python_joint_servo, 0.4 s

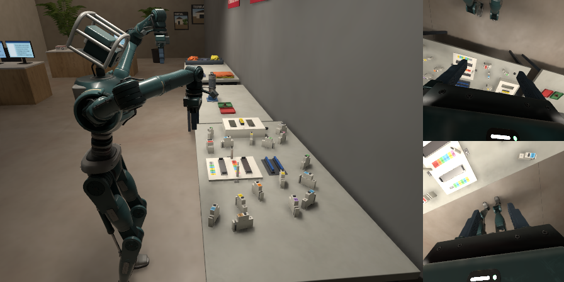R joints 128 51 -113 101 -66 93 -121, 441 -251 348, 0 0 -100, -22 -98 0, 60. L joints 161 37 -113 96 -34 109 -123, 306 175 554, 0 0 -100, 0 100 0, 110. Torso joints 484. Base. Camera 366 -1300 752, 12 90 -42, 99 -14 0
right.servo_j([2.227, 0.882, -1.965, 1.766, -1.149, 1.621, -2.106])
right.gripper.move(0.060)
left.servo_j([2.802, 0.650, -1.968, 1.667, -0.591, 1.898, -2.154])
left.gripper.move(0.110)
torso.move(0.484)
base.move(0.000, 0.000, 0.000)

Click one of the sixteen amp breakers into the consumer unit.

right.servo_j([2.084, 1.037, -2.060, 1.741, -1.332, 1.494, -2.184])
left.servo_j([2.802, 0.651, -1.968, 1.671, -0.592, 1.895, -2.153])
torso.move(0.485)
